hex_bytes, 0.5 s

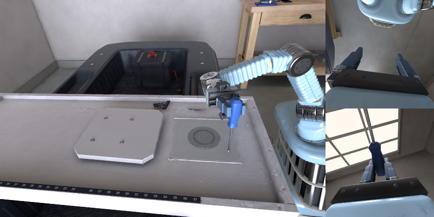R 173 348 455, 9 -19 -98, 100 -2 9, 28. L 798 337 517, 0 100 0, 99 0 -13, 94. Camera 1298, -4 59 81, 100 7 0

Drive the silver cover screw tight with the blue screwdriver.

7FF8007FE7EB7F5802FFF800800800800800800000
